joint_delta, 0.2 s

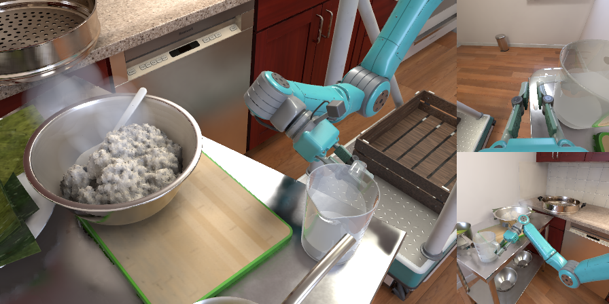R joints 0 31 89 73 -109 -65, 896 207 966, -15 90 -40, 99 16 0, 14. Camera 1488 477 1580, -51 -54 -68, -74 68 2

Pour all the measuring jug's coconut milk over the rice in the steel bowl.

R500500500500500500486
